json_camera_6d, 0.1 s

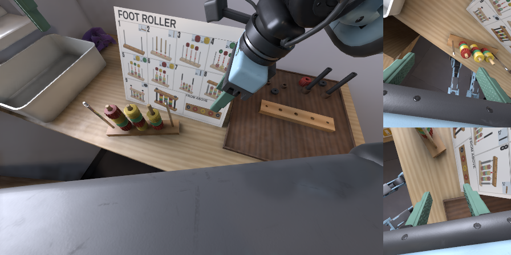R 65 -74 301, -28 35 89, 30 -85 43, 56. L -328 -182 223, 1 53 85, 100 -9 4, 110. Base. Head -6 63. Camera 1201, 0 -45 -89
{"right": {"position": [0.065, -0.074, 0.301], "rotation": [-0.911, -0.391, -0.135, 0.301, -0.850, 0.433], "gripper": 0.056}, "left": {"position": [-0.328, -0.182, 0.223], "rotation": [-0.097, -0.843, 0.529, 0.995, -0.087, 0.044], "gripper": 0.110}, "base": [0.000, 0.000, 0.000], "head": [-0.097, 1.098]}

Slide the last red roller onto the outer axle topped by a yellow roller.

{"right": {"position": [0.130, -0.081, 0.311], "rotation": [-0.958, -0.235, -0.166, 0.138, -0.881, 0.454], "gripper": 0.056}, "left": {"position": [-0.328, -0.182, 0.223], "rotation": [-0.098, -0.843, 0.529, 0.995, -0.087, 0.045], "gripper": 0.110}, "base": [0.000, 0.000, 0.000], "head": [-0.097, 1.098]}
